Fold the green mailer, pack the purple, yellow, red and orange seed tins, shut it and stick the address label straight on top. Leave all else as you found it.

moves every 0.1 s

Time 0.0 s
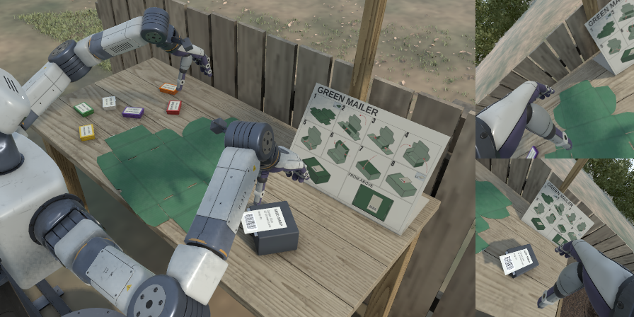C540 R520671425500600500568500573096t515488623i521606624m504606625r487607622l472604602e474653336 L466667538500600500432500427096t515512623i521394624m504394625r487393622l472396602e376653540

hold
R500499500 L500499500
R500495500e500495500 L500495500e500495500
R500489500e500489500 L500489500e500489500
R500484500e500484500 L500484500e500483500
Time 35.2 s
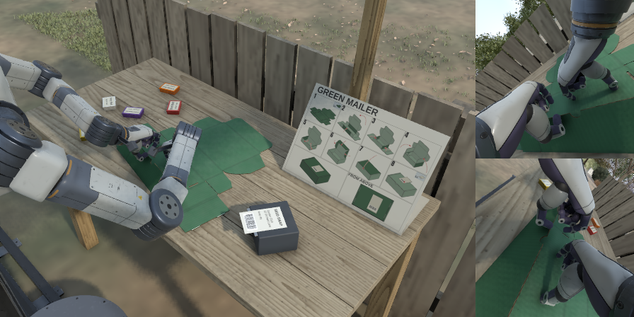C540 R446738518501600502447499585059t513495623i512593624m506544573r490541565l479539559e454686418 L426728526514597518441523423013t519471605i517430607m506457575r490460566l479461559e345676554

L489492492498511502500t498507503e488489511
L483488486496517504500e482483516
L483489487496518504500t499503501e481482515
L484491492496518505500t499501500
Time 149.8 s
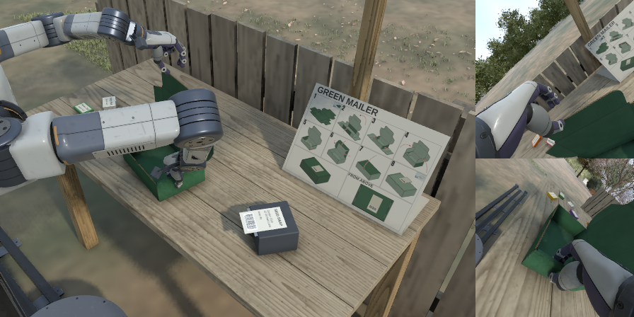C540 R451731493498600508445492583005t514537624i523556625m506558624r490543554l478542551e480622420 L451657540521596516423526443032t515477625i524430625m506430625r490460566l478461560e358640567

hold
hold
L504504502t500498500i500501500m500501500
L503509502t500494500i500505500m500505500
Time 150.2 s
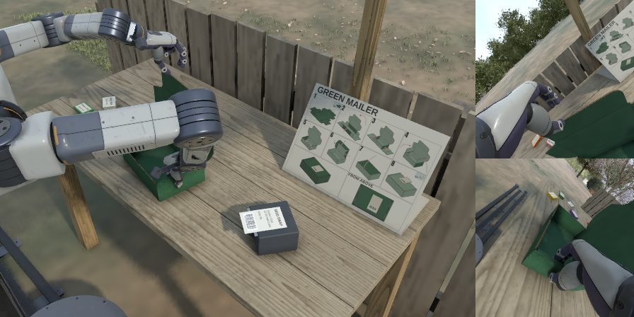C540 R451731493498600508445492583005t514537624i523556625m506557624r490543554l478542551e480622420 L452658540521596516423526443031t515476625i524430625m506430625r490460566l478461560e358640567

L502515501
L501517501t500495500i500505500m500505500
L502517501t500495500i500505500m500505500
L502518501t500496500i500505500m500505500
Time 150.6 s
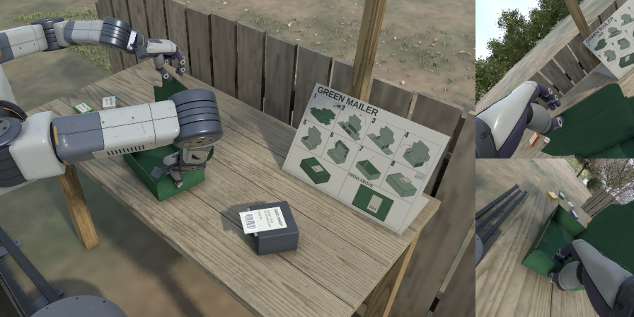C540 R451731493498600508445492583005t514537624i523556625m506557624r490543554l478542551e480622420 L451664540521596516423526443017t515469625i524437625m506437625r490460566l478461560e356643567

L502518501t500495500i500505500m500505500
L501518501t500495500i500505500m500505500
L501517501t500495500i500505500m500505500
L502511502t500495500i500505500m500505500
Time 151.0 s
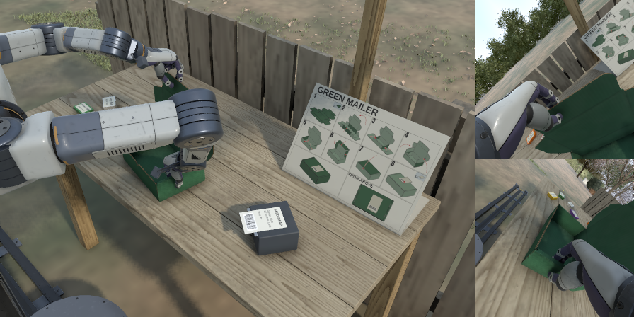C540 R451731493498600508445492583005t514537624i523556625m506557624r490543554l478542551e480622420 L450671539521596516423526443006t515464625i524443625m506443625r490460566l478461560e355647566

Lt500495500i500505500m500505500
Lt500495500i500505500m500505500
Lt500497499i499501499m500501499
L502502501500500499500t501492497i499503498m499503498r500500499l500500499
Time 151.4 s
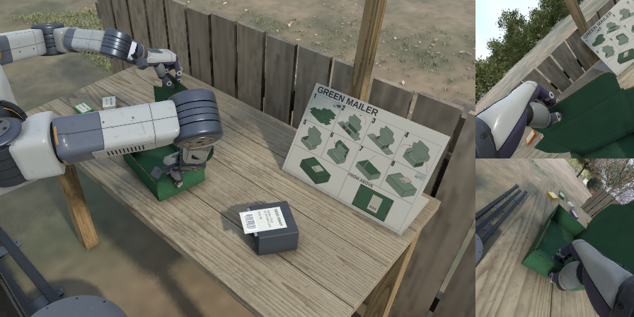C540 R451731493498600508445492583005t514537624i523556625m506557624r490543554l478542551e480622420 L450671539521596516423527443001t515462625i524446626m507446626r490460566l478461560e355647566

L496504496505500493500t501487494i498505497m499505496r500500497l501500497
L489506491511500486500t502486494i499506497m499507496e485510501
L487508490514500482500i499507498r500500497
L490509492514500482500t502488496r500500497l501499497
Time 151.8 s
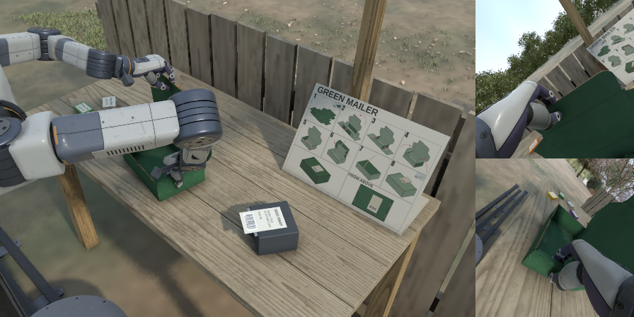C540 R451731493498600508445492583005t514537624i523556625m506557624r490543554l478542551e480622420 L446671536541586530431551449000t515459623i524445625m506445625r490460563l479461557e350651566

L494511495514500482500i498507498
L497514498514500482500r500500497
L499517499514500482500i498508497r500500497l500500498e489521493
L501521501514500482500e492520492
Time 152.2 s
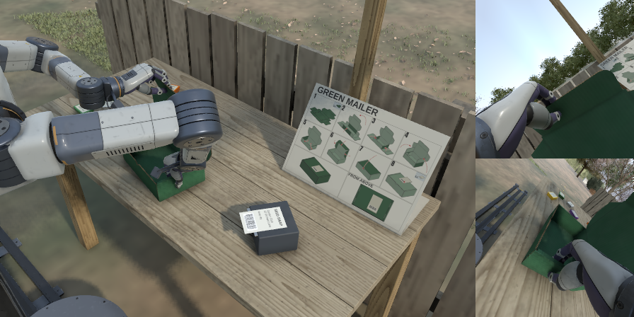C540 R451731493498600508445492583005t514537624i523556625m506558624r490543554l478542551e480622420 L444673534562564546449577462000t515458623i524444626m506445625r490460559l479460554e344660564

L504525503514500482500r500499497l500500498e494521491
L506528504514500483500e497522489
L507530505513500483500t501493498i497511496m500511496l500499499e500521488
L507529505512500484500e504519487
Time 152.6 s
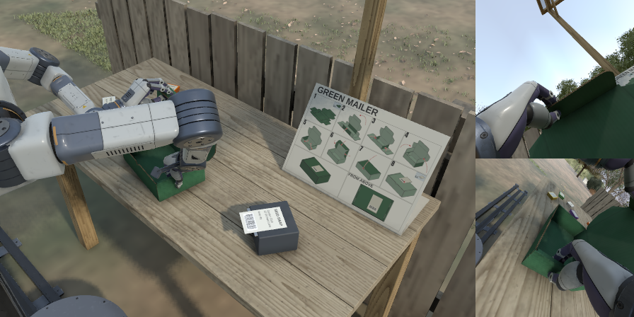C540 R451731493498600508445492583005t514537624i523556625m506558624r490543554l478542551e480622420 L445680535576534556473594479000t515457623i524444626m507444626r490459557l479460552e343668560

L507521504508500491500m499511495r499499499l500499499
L505512503503500498500
Lt502489496i498508497m499508496l500499499
hold
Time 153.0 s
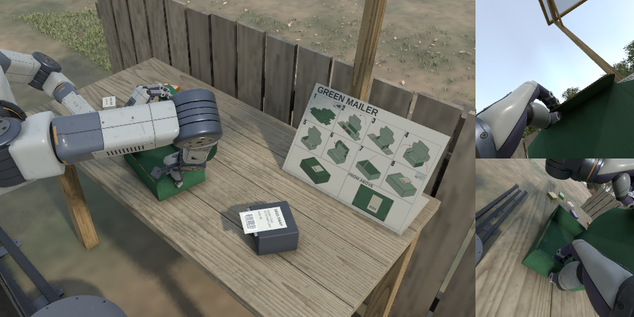C540 R452731493498600508445492583005t514537624i523556625m506558624r490543554l478542551e480622420 L445682535578527557479596484000t515459624i523445625m506445625r490458556l478458551e344671558

R503502502500500500500
hold
hold
R501503501499500501500
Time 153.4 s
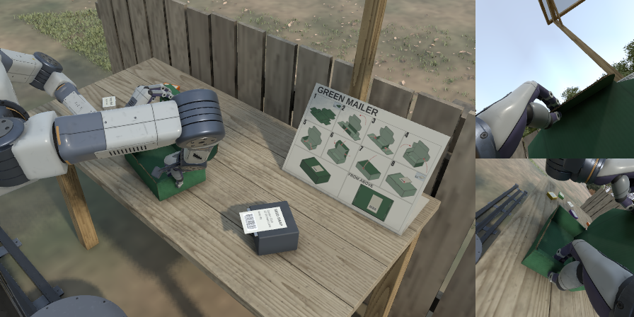C540 R452730493498600509445492583005t515537624i523557625m506558624r490543555l478542551e480622420 L446683536578527557479596484000t515459624i523445625m507445625r490458556l478458551e343671558

hold
R500500500500500500500 L502504502
hold
hold
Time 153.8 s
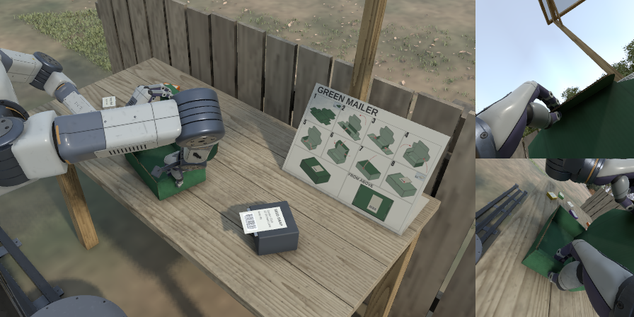C540 R452730493498600509445492583005t514537624i523557625m506558624r490543555l478542551e480621420 L446683536578527557478596484000t515459624i523445625m507445625r490458556l478458551e343671558

hold
Rt501508497i500495498m500497498 L499494500493500510500t501492497i499506498m499506497r500499500
R501502501t500503499i500498499m500499499 L496484497487500518500t500497499i500502499m500502499
Rt500499500i500501500m500501500 L488479491488501517500t500501500i500499500m500499500r500501500
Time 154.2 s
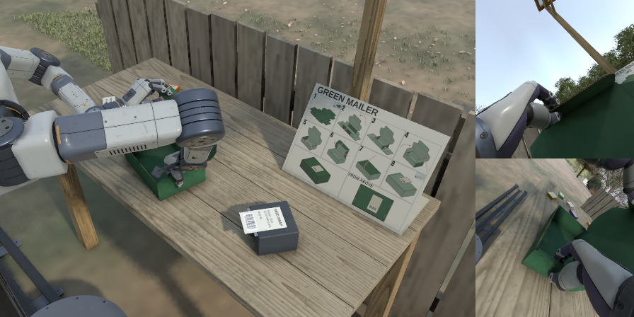C540 R452730493498600508445492583006t514537624i524557625m506558624r490543555l478542551e480621420 L444679535572545553464589473000t515460624i523445625m507445625r490457556l478458551e342668560

Rt500497500i499503500m500503500 L479481487491502513500t500503500i500496500m500497500r500501500e492486509
Rt500495500i500505500m500505500 L471487489493506510500t500505500i500495500m500495500e479482512
Rt500487500i500513500m500513500r500498504l501498502 L465496496494511509500t500518500i500484500m500484500r500501504l500502504e457475515
R500504498499500501500m500510501r500499504l500499503 L462512509496518508500t500528500i500475500m500474500l500501503e430465514
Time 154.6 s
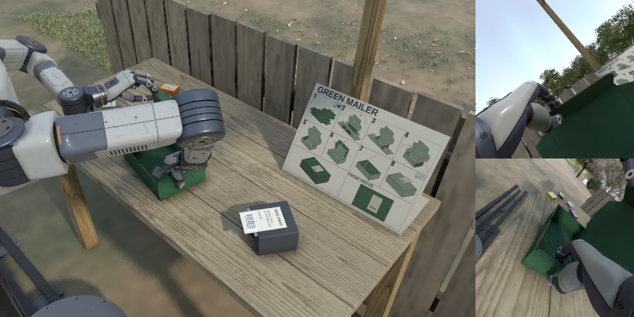C540 R452730493498600509445492583024t514528624i523566625m506567624r490542557l478541552e480621420 L432675531570560539447580471021t515470624i524434626m507434625r490459558l478459553e332660565

R499507496497501502500t501492500i500507500m500506501r500498507l500499504 L460525521497524507500t500532500i500471500m500474501r500501507l501502506e413453508
R499504496l500499503 L461530531496523511500i500471497m500478500e418447499
R499500497498500502500r500499506l501497504 L465529538495518517500i499479497m500488500r500500504l500500503e432452491
R500490497502499504500t500500501r500499505l501498503 L471526542494512521500i499486497m499494499r500500502l500500502e451462488
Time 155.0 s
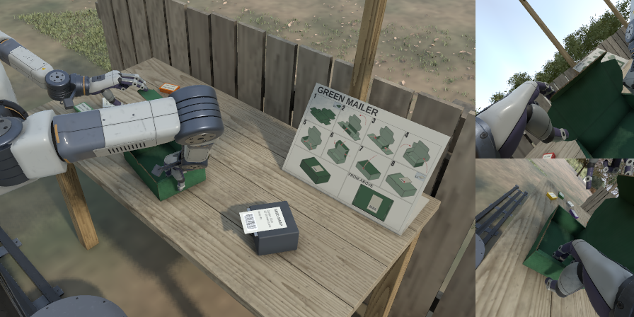C540 R452729492496600507446492584032t515523624i523570625m506570625r490540563l478539557e480620420 L416687543565575515427566485080t515497624i523400624m507405625r490460564l478460557e299640566

R500479498506499505500r500500506l501499503 L474522542495508522500i500503501r500500502l500500502e467469490
R501470497510501507500r500500504 L477518542494502521500i500512503m499502500e481478493
R501466495514504509500r500500502 L480519544493495519500i499520505e491486497
R503467490515509509500 L484521545492488517500i497523505e499491501
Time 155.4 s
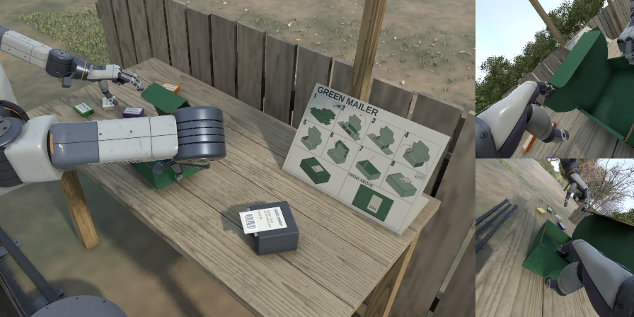C540 R451716491486596524450473582033t515523625i523571625m506571625r490540568l479538559e482621406 L405695560542590507412543480077t515498624i525404625m506408625r490460566l478461559e288630563

R508471482514519507500r500500499 L489520544492480516500i497519503e509495505
R509475476511526504500 L493514540492475513500i499502500
R508482473508527502500r500500499 L494510532493474510500i500496499
R507486476506525501500r500500499 L495507527495476507500
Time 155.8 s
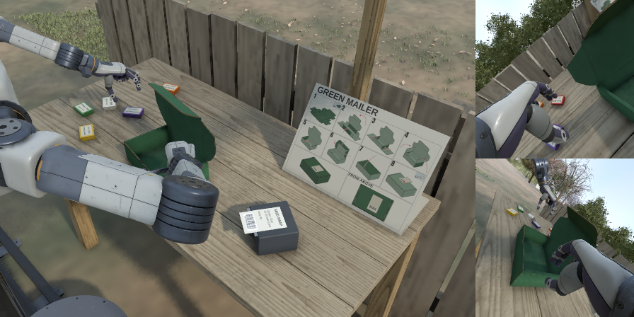C540 R455706482494591542483458589032t515523625i523570625m506570625r490540567l479538559e478633373 L402700576524597508419524447074t515498624i523410625m506408625r490460566l478461559e292629565

R510488478505526503500e471534444 L497508529495475506500
R513485478505528506500 L497510533494472507500
R516482481505528511500 L497509534494470508500
R518481483505527517500 L497509534494470508500
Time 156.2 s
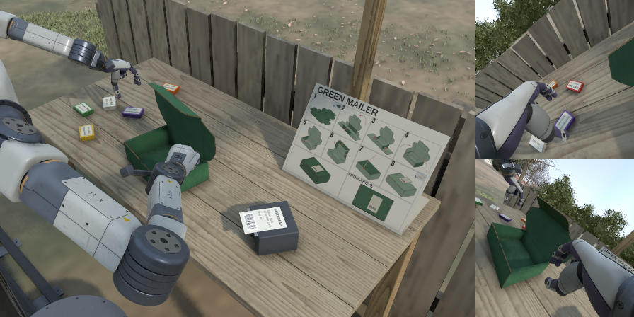C540 R461699473501588548524453585032t515523625i523570625m506570625r490540566l479538559e466644352 L400704589511599506446511417075t515498624i524409625m506408625r490460566l478461559e301630568

R519480488505524521500 L497509535494470508500
R519481494505521524500 L496510536494470508500e534500509
R520483497504518527500 L497507528495476506500
R521483498504517528500 L499503514498488503500
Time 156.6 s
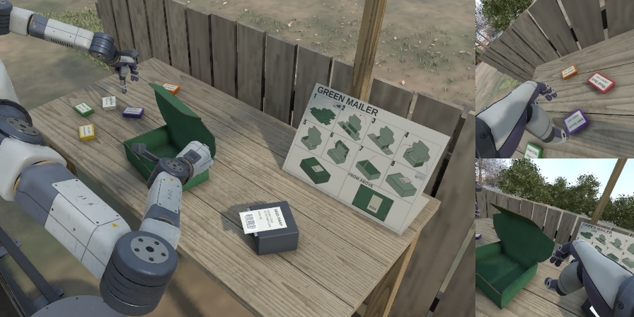C540 R469691470485582556563465569032t515523625i523570625m506570625r490540566l479538559e463641347 L398707602500600499480499402075t515498624i524409625m506408625r490460566l478461559e313631572

R520482499505517528500
R519481500506517527500
R520482506506516525500 L500500499
R522482516507515521500
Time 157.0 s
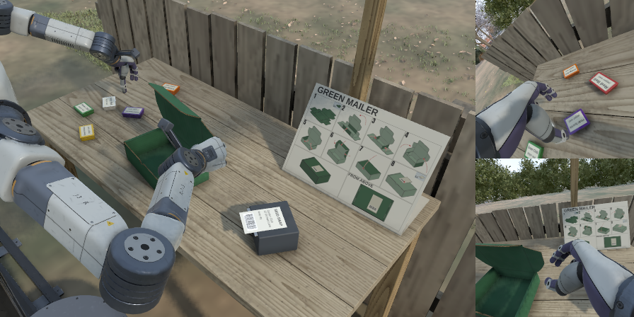C540 R477683472471567568587489548032t515523625i523570625m506570625r490540566l479538559e463638346 L398707602500600500481500402075t515498624i524409625m506408625r490460566l478461559e314631572

R520485525507513516500
R517487529506511510500
R515488530506510506500
R514488531506509505500
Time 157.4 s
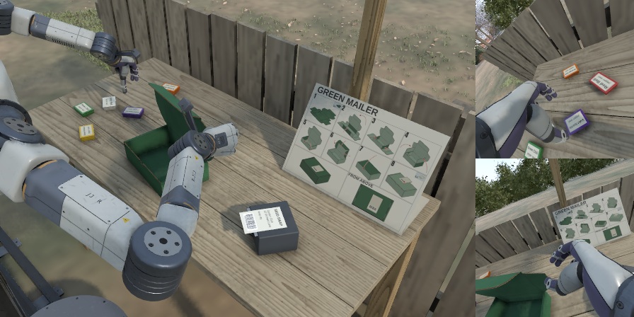C540 R484677485474556579595498532032t515523625i523570625m506570625r490540566l479538559e468645355 L398707602500600500481500402075t515498624i524409625m506408625r490460566l478461559e315631572

R511491524504507504500
R506495512502504502500
hold
hold
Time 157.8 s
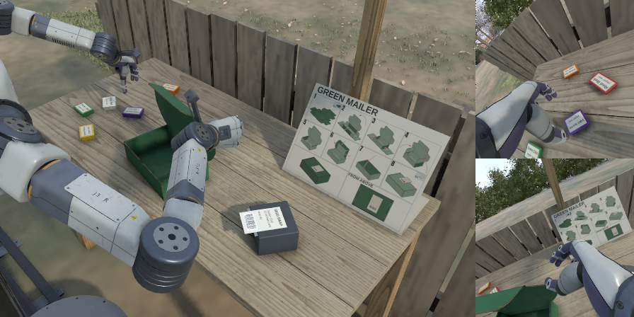C540 R487675490476553581596500528032t515523625i523570625m506570625r490540566l479538559e470649361 L398708602500600500480500402075t515498624i524409625m506408625r490460566l478461559e315631572

hold
hold
hold
L499500500
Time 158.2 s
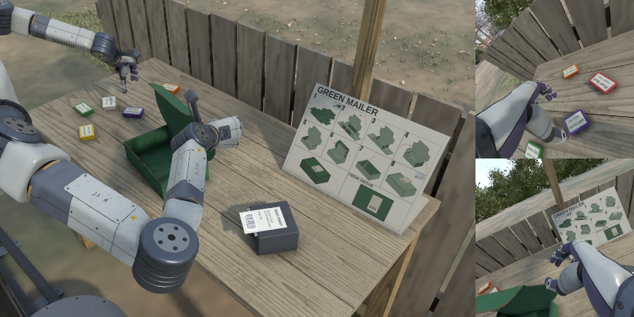C540 R487675490476553581596500528032t515523625i523570625m506570625r490540566l479538559e470649361 L398708602500600500480500402075t515498624i524409625m506408625r490460566l478461559e315631572

L497498499
L497498499
hold
hold
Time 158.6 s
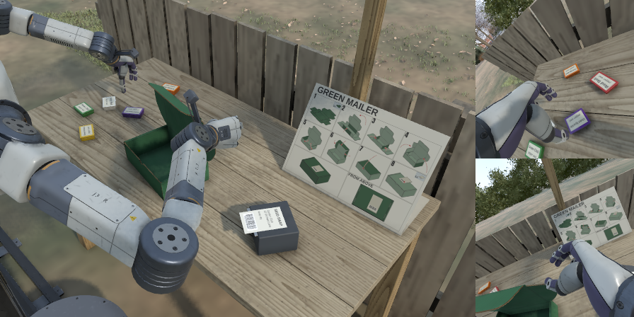C540 R487675490476553581596500528032t515523625i523570625m506570625r490540566l479538559e470649361 L397707602500600500480500402075t515498624i524409625m506408625r490460566l478461559e314631572

hold
R500504500e501501500 L500503500e499503500
R500511500e501508500 L500510500e499510500
R500518500e500517500 L500519500e500518500
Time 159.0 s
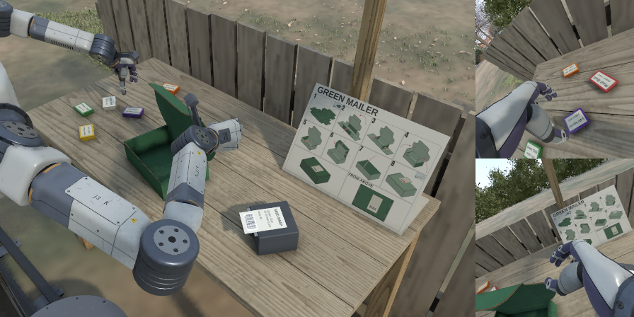C540 R487678489476553581596500528032t515523625i523570625m506570625r490540566l479538559e470650361 L397710602500600500480500402075t515498624i524409625m506408625r490460566l478461559e314632572

R500524501e499522500 L500525500e501522500
R500524501e500521500 L500524500e501520500
R500522500e500521500 L500522500e500520500
R500521499e500521499 L500521500e500522500
